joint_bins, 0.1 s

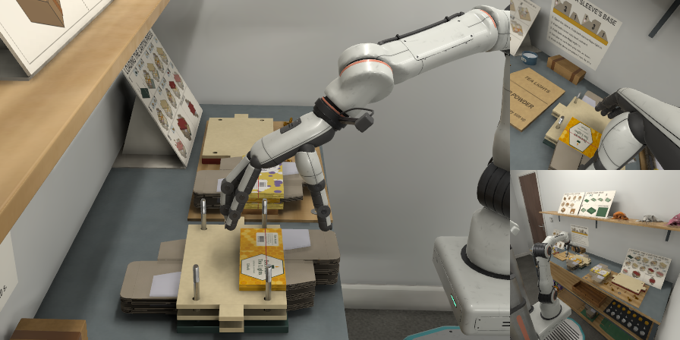R joints -33 0 98 -35 55 30, 580 301 165, 3 12 -99, 100 1 3, 136, tips 22 -16 175, 30 148 177, 6 148 178, -18 150 173, -40 147 146. Torso joints 273. Base. Camera 622 1372 759, 0 -91 -42, -100 0 1

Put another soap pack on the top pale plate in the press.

135 125 131 134 125 120 255 128 123 126 128 133 126 128 133 126 128 132 126 128 133 125 128 128 128 128
